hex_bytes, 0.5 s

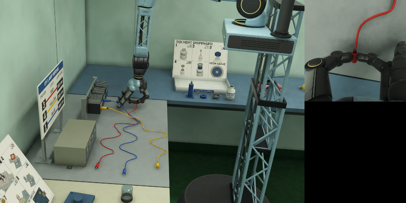R -50 865 1898, -6 99 12, -97 -2 -26, 5, tips 0 -17 156, 30 108 170, 0 12 159, -30 103 173. Camera 898, 2 41 91, 100 -6 0

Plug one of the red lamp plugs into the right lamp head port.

7F0918651660A614F0FFF80081D7E68007FD8018007CD7D38007CC80A
